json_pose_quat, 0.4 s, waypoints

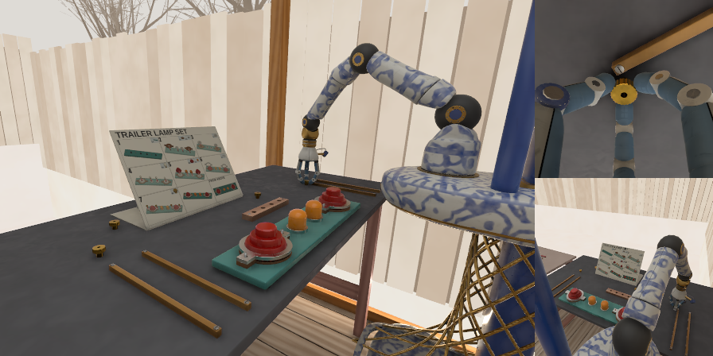R 571 -117 22, 0 0 -100, -49 87 0, 21, tips 0 -18 147, 17 10 147, -16 10 147. Base. Camera 55 1001 319, 53 -82 -23, -83 -55 3
{"arm": {"position": [0.571, -0.117, 0.022], "rotation": [0.002, -0.253, 0.967, 0.002], "gripper": 0.021, "thumb": [0.000, -0.018, 0.147], "index": [0.017, 0.010, 0.147], "middle": [-0.016, 0.010, 0.147]}, "base": [0.000, 0.000, 0.000]}

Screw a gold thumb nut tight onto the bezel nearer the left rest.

{"arm": {"gripper": 0.005, "thumb": [0.000, -0.013, 0.144], "index": [0.009, 0.006, 0.143], "middle": [-0.009, 0.005, 0.143]}}
